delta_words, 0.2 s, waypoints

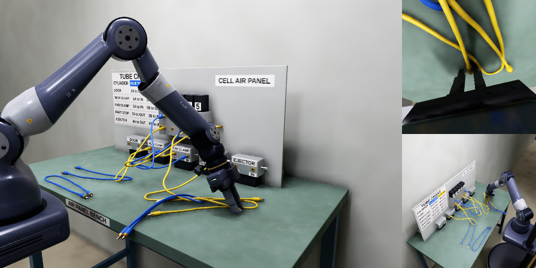R 101 375 790, 40 90 -19, 43 0 90, 22. Base. Camera 390, 0 20 98, 100 1 0

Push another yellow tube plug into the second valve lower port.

R left 6 away 3 tipaway 0 B500500500
